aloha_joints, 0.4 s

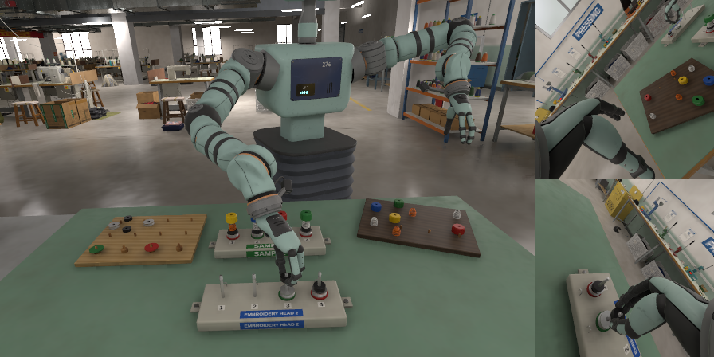R joints 53 49 -43 58 79 -56 19, 640 -352 73, 0 -1 -100, 98 17 0, 16, tips 13 24 104, 20 51 106, 6 53 105. L joints 90 92 -96 131 75 -49 66, 426 260 206, 0 0 -100, -94 34 0, 81, tips 13 10 103, 18 -89 104, 3 -90 105. Torso joints 319. Base. Camera 1086 -541 457, -87 31 -37, 35 94 -3
[1.576, 1.611, -1.680, 2.278, 1.317, -0.850, 1.144, 1.00, 0.013, 0.010, 0.103, 0.018, -0.089, 0.104, 0.003, -0.090, 0.105, 0.920, 0.855, -0.759, 1.018, 1.386, -0.982, 0.328, 0.20, 0.013, 0.024, 0.104, 0.020, 0.051, 0.106, 0.006, 0.053, 0.105, 0.319, 0.000, 0.000, 0.000]

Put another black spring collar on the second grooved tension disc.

[1.576, 1.611, -1.680, 2.278, 1.317, -0.850, 1.144, 1.00, 0.013, 0.010, 0.103, 0.018, -0.089, 0.104, 0.003, -0.090, 0.105, 0.901, 0.819, -0.762, 0.967, 1.365, -0.928, 0.284, 0.01, 0.014, 0.036, 0.101, 0.019, 0.045, 0.103, 0.005, 0.049, 0.103, 0.319, 0.000, 0.000, 0.000]
